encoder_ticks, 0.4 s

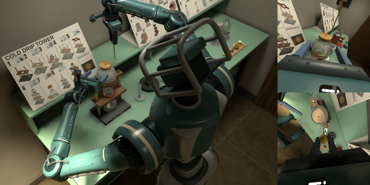R joints 113 17 -90 57 -74 107 -32, 550 -119 482, -1 -1 -100, 96 -26 0, 25. L joints 53 42 -57 104 -82 28 -29, 527 15 359, 39 -90 -19, -91 -41 6, 82. Torso joints 446. Base. Camera -278 529 1244, 48 -48 -74, -70 -71 0
3331,2237,1020,2701,1200,3268,1687,25,2652,2524,1402,3235,1117,2363,1718,82,446,0,0,2048

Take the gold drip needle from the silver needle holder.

3360,2110,999,2543,1228,3280,1509,21,2576,2457,1487,3166,1269,2413,1458,82,446,0,0,2048
